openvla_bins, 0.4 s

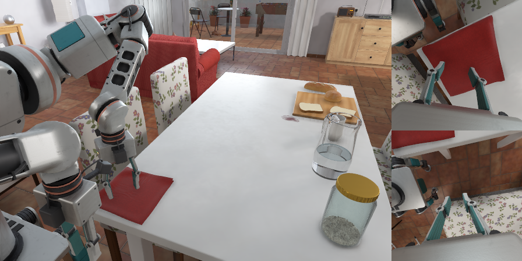R -239 257 563, 0 87 49, 93 17 -31, 36. L -227 178 811, 1 87 49, 85 -26 46, 71. Camera 1341, -1 -87 -49

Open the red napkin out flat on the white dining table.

128 130 129 127 130 129 63 140 135 108 128 175 155 106
